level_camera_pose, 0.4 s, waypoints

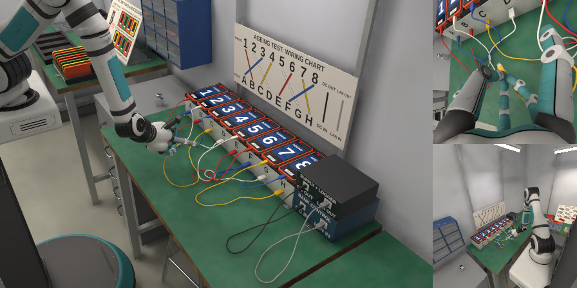R -158 767 1120, 39 69 62, -40 73 -56, 2, tips 0 -7 143, 89 -29 145, 7 7 144, -7 7 145, -89 -29 145. Base. Camera 861, -1 57 82, 100 1 0
R460692530539569562460573444002t500500500i500500500m500500500r500500500l500500500 B500500500

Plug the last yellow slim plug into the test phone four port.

R470687535554563556454578457000m497499499r503499499
